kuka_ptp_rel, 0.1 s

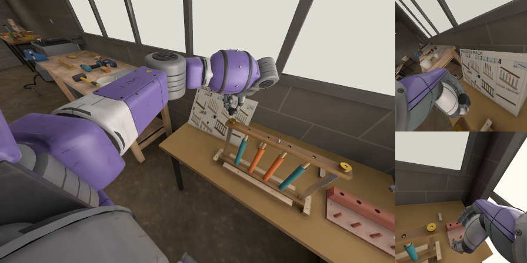R joints 127 65 -117 126 56 -75 112, 465 -252 377, 19 23 -95, 76 -64 0, 44, tips 15 17 124, 24 76 125, 6 76 126, -10 40 66. L joints 100 27 -95 71 57 -100 112, 586 224 319, 0 0 -100, -35 -94 0, 24, tips 16 -27 124, 24 -66 125, 6 -65 125, -10 -43 56. Torso joints 526. Base. Head 37 44. Camera 85 49 666, 58 43 -70, 60 -80 0

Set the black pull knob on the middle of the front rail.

R: GRIP(45.1)
L: PTP_REL {A1 0.44, A2 -3.04, A3 0.60, A4 -1.35, A5 0.50, A6 -1.66, A7 0.96}
L: GRIP(8.9)
